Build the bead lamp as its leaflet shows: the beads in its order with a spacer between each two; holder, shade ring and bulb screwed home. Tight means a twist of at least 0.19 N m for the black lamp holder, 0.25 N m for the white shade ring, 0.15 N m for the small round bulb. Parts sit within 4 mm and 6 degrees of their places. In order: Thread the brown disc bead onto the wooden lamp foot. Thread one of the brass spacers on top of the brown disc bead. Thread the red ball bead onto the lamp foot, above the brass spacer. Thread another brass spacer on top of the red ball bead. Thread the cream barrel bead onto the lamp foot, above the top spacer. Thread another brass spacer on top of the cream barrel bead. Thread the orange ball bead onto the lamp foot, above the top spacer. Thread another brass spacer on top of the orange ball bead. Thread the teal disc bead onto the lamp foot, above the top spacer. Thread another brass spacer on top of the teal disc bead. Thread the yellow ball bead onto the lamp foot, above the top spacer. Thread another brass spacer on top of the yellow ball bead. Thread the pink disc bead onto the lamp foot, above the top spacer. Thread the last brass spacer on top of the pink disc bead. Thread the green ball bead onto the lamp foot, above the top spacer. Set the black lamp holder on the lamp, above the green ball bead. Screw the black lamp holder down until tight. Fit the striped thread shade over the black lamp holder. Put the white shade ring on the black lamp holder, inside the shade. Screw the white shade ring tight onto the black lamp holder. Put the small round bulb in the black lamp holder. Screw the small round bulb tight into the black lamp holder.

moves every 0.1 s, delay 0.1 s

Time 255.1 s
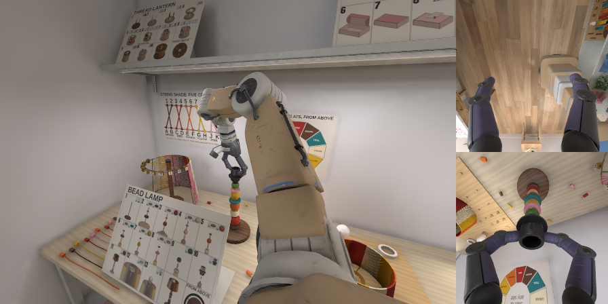C519 R508576410520597515438501578032t500475630i500523630e518504349 L372573178500600500536500593126t500575646i500426647e420502151 E431519

R501498498499496501500t500497500i500503500
R501498499496491505500t500495501i500505500
R501498499491485510500t500494501i500506500
R501498498487475511500t500496500
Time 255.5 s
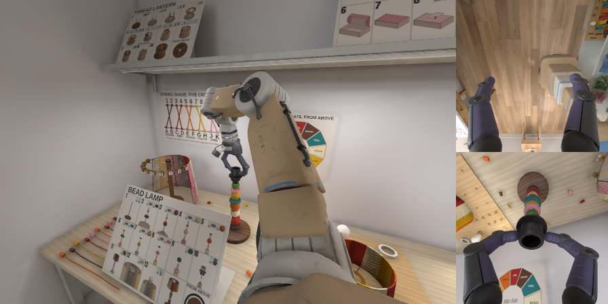C519 R508576410516598514433501574038t500472630i500527631e520504349 L373573178500600500536500593126t500575646i500426647e420502151 E431519

R500498498487464510500t500499499i500502500
R500498499492455505500
R500498498497449502500
R501498497500448501500
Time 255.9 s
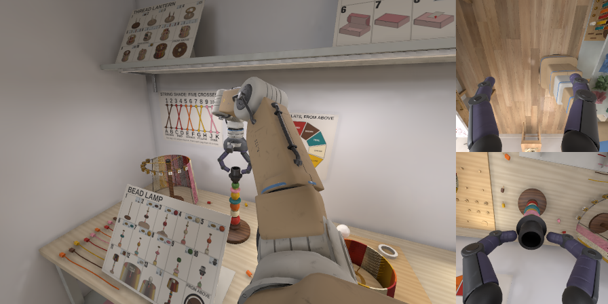C519 R507576409501600499402501522045t500469630i500531631e519506350 L372573178500600500536500593126t500575646i500426647e420502150 E431519

R501498498500446500500
R501498499500446500500
R501498499500447500500
R501498499500447501500
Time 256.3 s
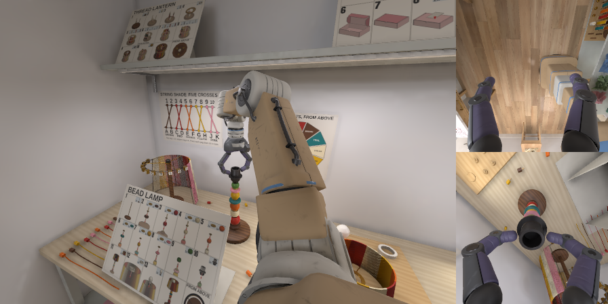C519 R507576409501600499411500454045t500469630i500531631e520502348 L373573178500600500536500593126t500575646i500426647e420502151 E431519

R501498498500447501500
R501498498501447501500
R500498499501446501500
R500498498500447500500
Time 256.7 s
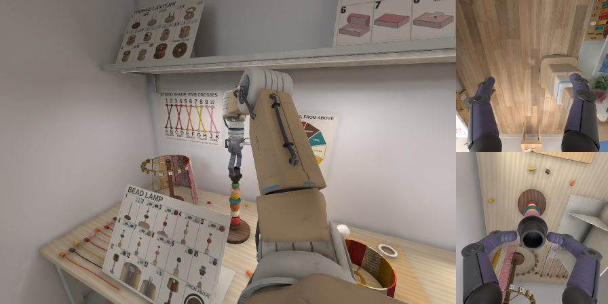C519 R508576409500600500481500402045t500469630i500531631e520500346 L373573178500600500536500593126t500575646i500426647e420502151 E431519

R501498498500446500500
R501498499500446501500
R501498499500447501500
R501498499501446500500
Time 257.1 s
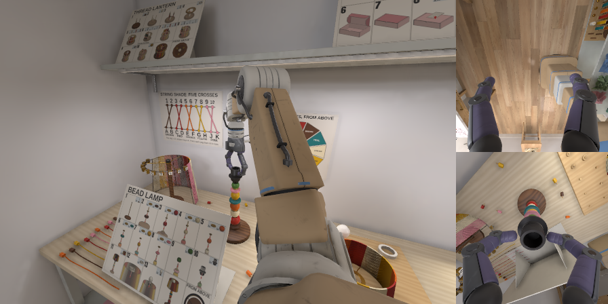C519 R508576409500600499558499418045t500469630i500531631e518499345 L373573178500600500536500593126t500575646i500426647e420502151 E431519

R501498498501447500500
R500498498500446501500
R501498498499446501500
R501499499500447500500
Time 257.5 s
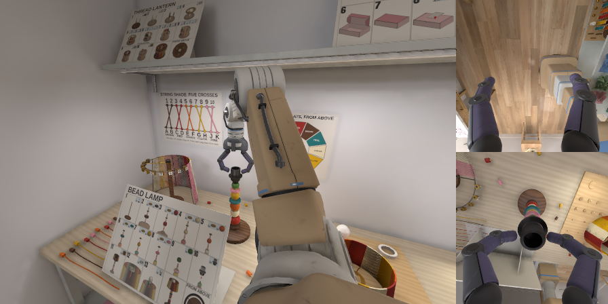C519 R507576409501600500597499475045t500469630i500531631e517499345 L373573178500600500536500593126t500575646i500426647e420502151 E431519

R501499499500446500500
R500498498500447501500
R501498498499451501500
R501498498500469500500
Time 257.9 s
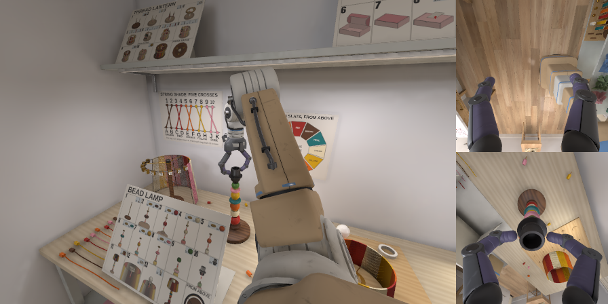C519 R507576409500600500585500552045t500469630i500531631e515500346 L373573178500600500536500593126t500575646i500426647e420502151 E431519

R501498499500489500500
hold
hold
Rt500507500i500494500
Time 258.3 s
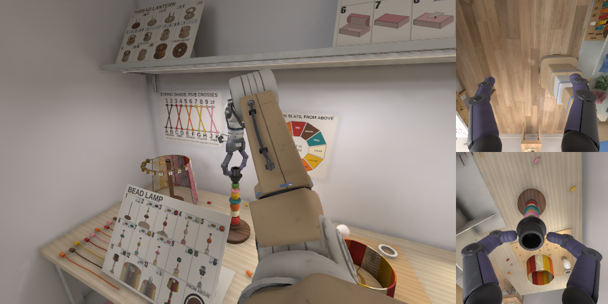C519 R508576409501600500567500574045t500469630i500531631e515501347 L373573178500600500536500593126t500575646i500426647e420502151 E431519

Ri500489500
Rt500506500i500495500
Rt500499500i500495500
Rt500503498i500493497
Rt500508496i500485493
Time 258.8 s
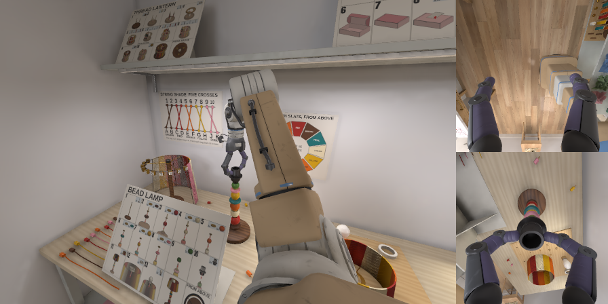C519 R508576409501600500568500574035t500473630i500525631e515501347 L373573178500600500536500593126t500575646i500426647e420502151 E431519

R500499498500502500500t500513494i500480489
R500498498500512500500
R501498498500524500500t500514495i500480491
R501498498501539500500
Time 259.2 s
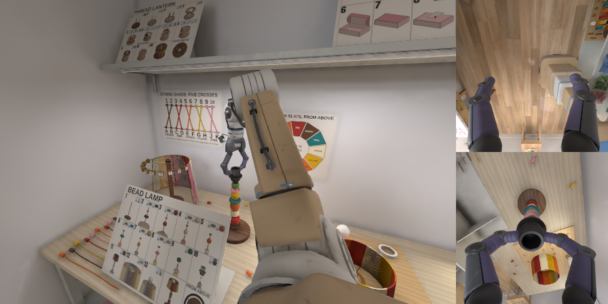C519 R507576409500600499576500565032t500475629i500523630e515501346 L372573178500600500536500593126t500575646i500426647e420502151 E431519

R500498498501549500500i500480490
R500498498501553500500
R500498498500554500500
R500498498500554500500
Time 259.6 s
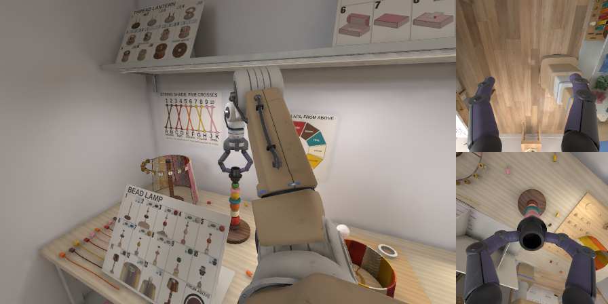C519 R507576409500600500600500498032t500476630i500524630e516499345 L372573178500600500536500593126t500575646i500426647e419502151 E431519

R500499498500554499500
R500499498500554499500
R500498498501555500500
R500498498501555500500
